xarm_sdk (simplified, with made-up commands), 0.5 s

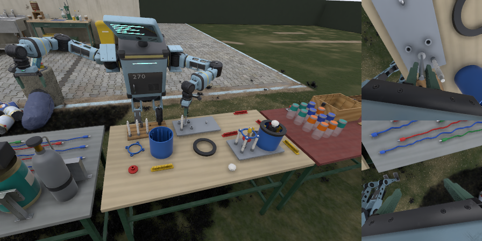R 223 -709 329, 0 0 -100, 0 -100 0, 110. L 423 255 143, 0 0 -100, 85 -52 0, 20. Base. Camera 1403 -49 833, -78 21 -59, 23 97 4
right.set_servo_cartesian([222.6, -709.3, 328.9, 179.9, -0.1, 0.0])
right.set_gripper_position(850)
left.set_servo_cartesian([423.4, 255.2, 143.4, -180.0, -0.1, 58.4])
left.set_gripper_position(154)
base.move(0.0, 0.0, 0.0)

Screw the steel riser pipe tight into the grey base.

right.set_servo_cartesian([222.7, -709.4, 328.7, 179.9, -0.1, 0.0])
left.set_servo_cartesian([423.4, 255.1, 143.6, -180.0, -0.1, 100.2])
